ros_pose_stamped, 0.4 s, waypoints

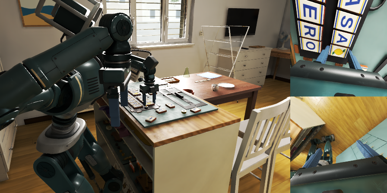R 301 -361 297, 0 0 -100, 0 -100 0, 110. L 339 336 32, 0 -1 -100, 86 52 0, 55. Base. Camera 403 -843 522, -7 93 -36, 100 7 0
right_pose: {position: {x: 0.3009, y: -0.3613, z: 0.2970}, orientation: {x: -1.000, y: 0.001, z: 0.000, w: 0.000}}
right_gripper: {position: 0.1100}
left_pose: {position: {x: 0.3391, y: 0.3363, z: 0.0323}, orientation: {x: 0.491, y: 0.871, z: -0.003, w: 0.003}}
left_gripper: {position: 0.0552}
base: {forward: 0.0000, left: 0.0000, turn_left: 0.000}

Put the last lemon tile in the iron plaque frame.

right_pose: {position: {x: 0.3013, y: -0.3611, z: 0.2970}, orientation: {x: -1.000, y: 0.001, z: 0.000, w: 0.000}}
left_pose: {position: {x: 0.3391, y: 0.3363, z: 0.0313}, orientation: {x: 0.491, y: 0.871, z: -0.007, w: 0.004}}
left_gripper: {position: 0.0662}
